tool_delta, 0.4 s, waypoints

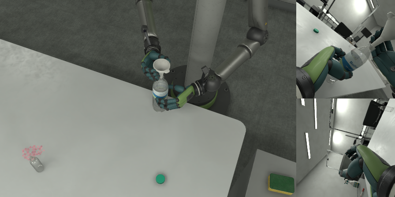R 42 901 761, 58 -46 -67, -74 5 -68, 54, tips 15 13 124, 20 84 125, 5 79 125, -12 76 122, -28 78 109. L 46 1071 755, -95 13 28, 28 0 96, 55, tips 15 -12 125, 21 -81 126, 4 -81 125, -11 -81 122, -28 -79 109. Camera 1930, -1 83 56, 100 1 0

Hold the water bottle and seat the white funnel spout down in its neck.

R486500493500500500485t500510499i499493500m500499500r500500500l500501500 L498500500500500500485t500491499i500504499m500504499r500502500l500499500
